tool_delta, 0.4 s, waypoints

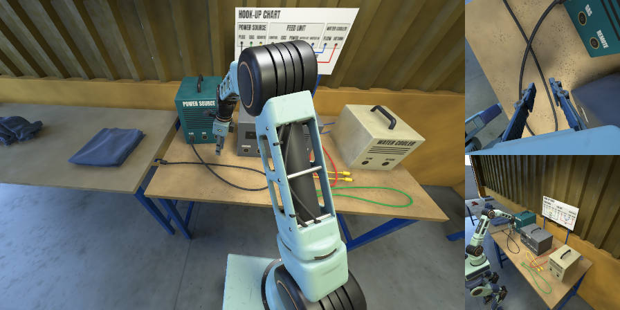R -63 530 551, -15 99 4, 22 0 97, 36. Base. Camera 662, 0 72 69, 100 0 0

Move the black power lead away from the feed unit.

R487495498501498496499 B500500500
